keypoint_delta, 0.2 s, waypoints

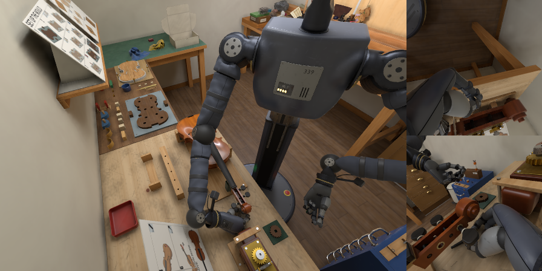R 120 796 300, 50 63 59, 77 0 -64, 7, tips 15 31 125, 16 63 125, 6 44 67, -10 40 59, -21 40 54. L 373 732 234, -48 0 -88, 0 -100 0, 0, tips 15 -42 124, 23 -50 126, 6 -50 125, -10 -42 60, -22 -40 55. Base. Camera 1610, -4 73 68, 100 6 0

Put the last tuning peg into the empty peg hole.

R496502501508500494497501502t500508498i501493498m500500499r500501499l500501499 L500500500t501497499i500501499m500501499r500500499l501500499 B500500500
